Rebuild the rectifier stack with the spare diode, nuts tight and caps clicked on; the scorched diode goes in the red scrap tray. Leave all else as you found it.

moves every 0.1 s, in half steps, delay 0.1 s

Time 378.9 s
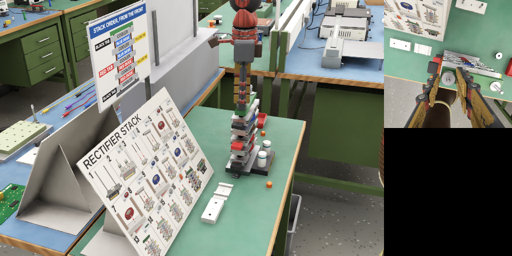C528 R532615504500600500509500600029e593462484

hold
hold
R502496497500454500500
R502496497500408500500
R502496497500388500500
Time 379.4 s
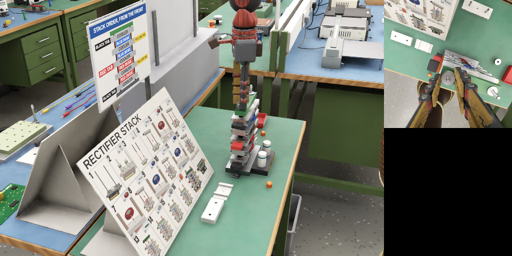C528 R532615504501600500477500597028e593462484

R502496497500386500500
R502496497500388500500
R502496497500388500500
R502496497500388500500
R502496497500388500500
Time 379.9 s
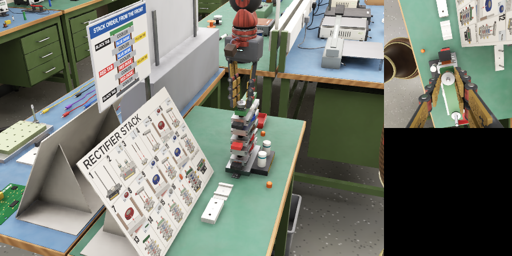C528 R532615504500600501404500529027e593462484

R502496497500388500500
R502496497498386499500
R502496497498386499500
R502496497500388500500
R502496497500388500500
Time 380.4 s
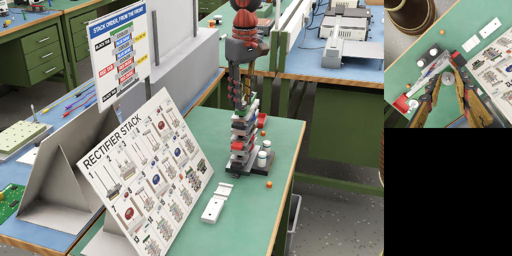C528 R532615504500600500427500432027e593462484

R502496497500388500500
R502496497500388500500
R502496497500388500500
R502496497500388500500
R502496497500388500500
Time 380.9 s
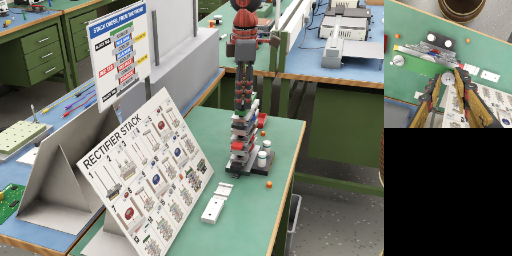C528 R532615504500600500522500402027e594462484

R502496497500386500500
R502496497500386500500
R502496497500388500500
R502496497500388500500
R502496497500388500500
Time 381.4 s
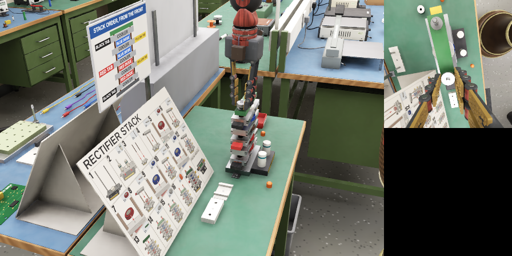C528 R532615504500600500595500470027e594462484

R502496497501388498500
R502496497500388500500
R504496498500388500510
R504496498500388500507
R502496497500394500500
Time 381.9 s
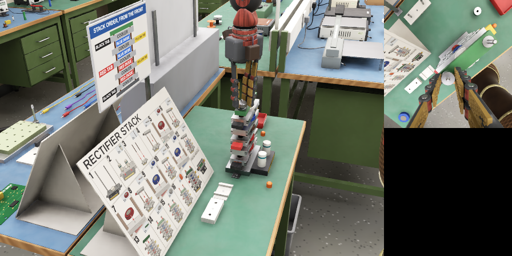C528 R532615504500600500575500567028e594462484

R502496497500432500500
hold
R502496501
hold
hold
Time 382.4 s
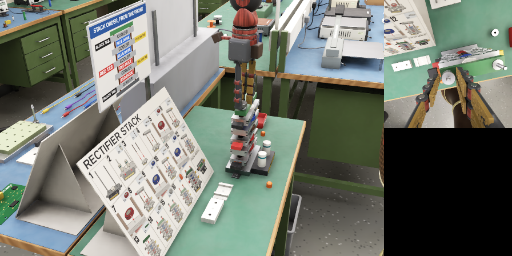C528 R532615504500600500552500586035e594462484

hold
hold
R504496498500546500500
R503496500500592500500
R503498500500610500500
R501498498500612500500
